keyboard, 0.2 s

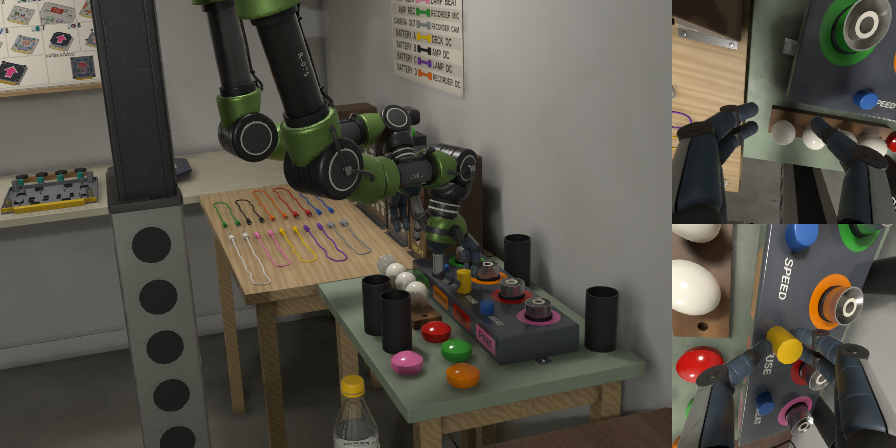R 217 622 1583, 31 93 21, 77 -38 52, 23, tips 0 -21 145, 12 19 147, -12 20 146. L 128 586 1798, 0 100 0, 37 0 -93, 57, tips 0 37 146, 12 -36 146, -12 -36 147. Base. Camera 713, -2 30 95, 100 6 0

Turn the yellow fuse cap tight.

R> w1 e24 x15
